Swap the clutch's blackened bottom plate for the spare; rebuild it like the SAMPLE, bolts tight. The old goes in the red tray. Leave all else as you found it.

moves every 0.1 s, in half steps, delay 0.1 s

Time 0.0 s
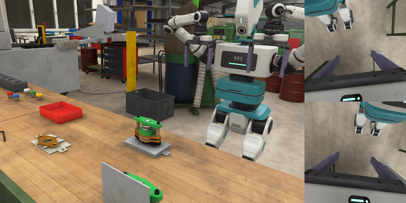C519 R562563582500600500578500437128e528507648 L625556515500600500578500438128e699502520

hold
R497496497497500503500 L497496500497500503500
R492488491491498505500 L492492500493502507500
R482476484486496511500 L484484498487504512500
R474468475477496516500 L479478498480504516500
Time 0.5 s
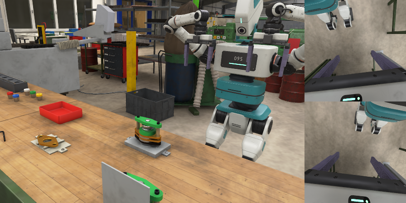C519 R560561581497600496579500438128e528507649 L624555515496600496577500437128e700501521

R470462471474496519500 L475472497474504522500e523504503
R468458469473494521500 L472470496474506525500e524508499
R466456467471494522500 L473470495474506525500e523508501
R466456467470494520500 L472468496473506523500e520510498
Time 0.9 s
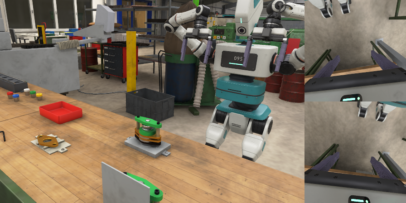C519 R554552574483596476581499441128e529506653 L618549514480596478575501434128e704502522

R468456469470494520500 L472468496474506522500e513514493
R470456471473496521500 L473468495477506522500e510516490
R477464475478496518500 L479474498480504519500e510512493
R483474483484496512500 L484482498485504514500
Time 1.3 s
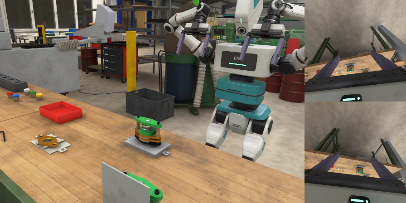C519 R547543568471585456583500445128e529506659 L612542513463585462572500430128e707504521

R492486491490498507500 L492490500493502507500
R496496496 L497496500497500503500
hold
hold
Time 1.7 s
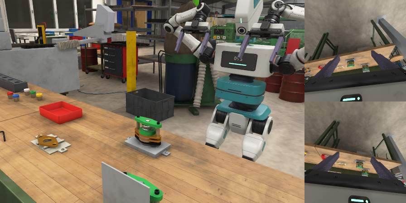C519 R545540566468581450584500446128e529507661 L611540513459581458571500430128e708505521

hold
B501500500
B507500498
R500500500 B518500496
B530500494
B541500492
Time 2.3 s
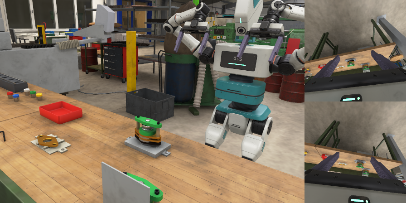C519 R543540564468581450584500445128e527507659 L608540511458581458571500429128e706505518

B550499489
B557499487
B561499486
B564499486
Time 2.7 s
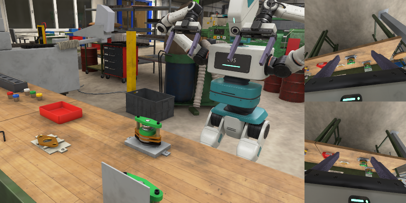C519 R528540551466581452582500443128e515507646 L591540496457581459569500427128e689505500

B565499486
B563500487
B559500488
B553499489
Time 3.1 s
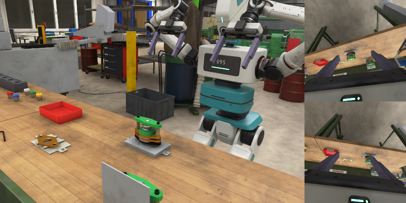C519 R506541534464581453580500439128e498507630 L568540477456581461565500424128e666505477

B544499490
B534500492
B523500494
B512500497
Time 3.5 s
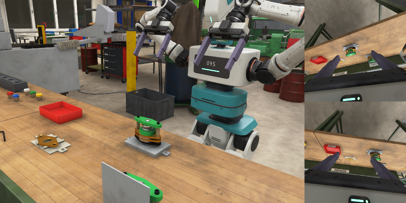C519 R491541523463581454578500437128e485507619 L550541464455581463563500422128e648505461

B506500500
B511500503
B523500506
B536500509
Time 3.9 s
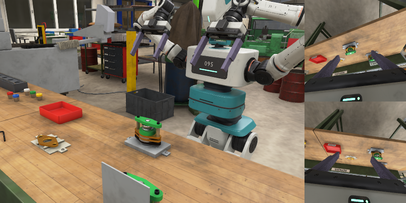C519 R488540520463581454578500437128e482507616 L548540461454581463563500422128e645505457

B546501511
B554501513
B559501514
B563501515
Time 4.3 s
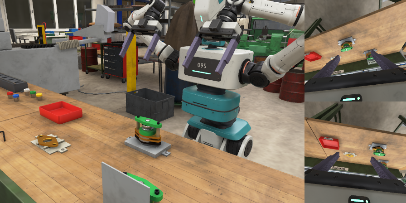C519 R477540503464581453580500439128e468507599 L538540446455581461565500424128e635505445

B565501516
B564501516
B561501515
B556500514
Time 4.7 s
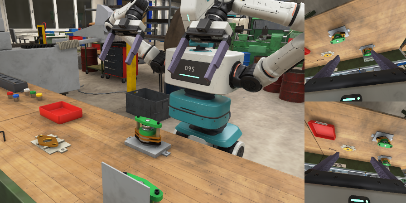C519 R460541477467581452582500443128e447507573 L524540423457581459569500428128e622505427

B549500512
B540500510
B530501507
B519500505
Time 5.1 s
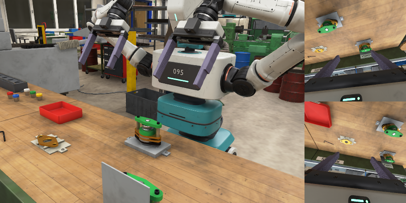C519 R448541456468581451584500446128e431507551 L514541404459581458572500430128e611505412

hold
hold
hold
hold
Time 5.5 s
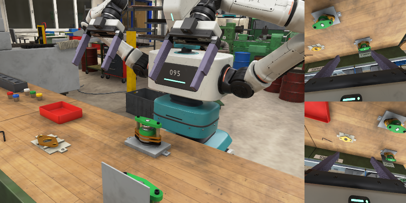C519 R446540452469581450585500447128e428507546 L512540401459581458572500431128e609505409

hold
hold
hold
R494510508504502496500 L498510510504502496460
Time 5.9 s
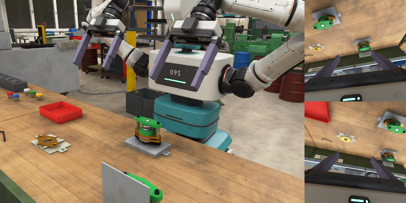C519 R446540452469581450585500447128e428507547 L512540401459581457572500431128e609505409

R484522518512502492500 L494520522509504489460
R474534530519504488500 L489532538513508482460
R466544540525506482500 L487542548518512478500
R462552547527506479500 L486550555520512475500
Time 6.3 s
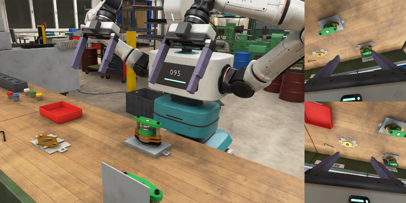C519 R442546457474588459584500445128e426510547 L510546407466587465569498428122e605503409

R461554548530506480500 L486552558522512474460
R459552550530506480500e489522505 L487550559522514474460e441492496
R461550548530506480500 L489548558523514475460e439496497
R463548549529506481500 L489548558523512475468e434502494
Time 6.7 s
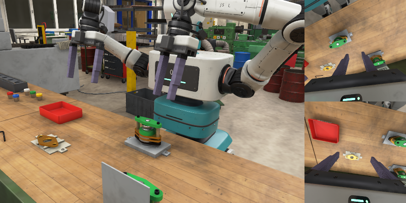C519 R433557468487597481581499441128e423516549 L508557419482597483561498421041e592501408

R466544543526506484500 L489552555522512474500e431508494
R474534533520504486500 L489558544516510479500e442514491
R482522522513502490500 L494562531512508486500e458518488
R494510511507502496500 L498554516507504493500e478516488
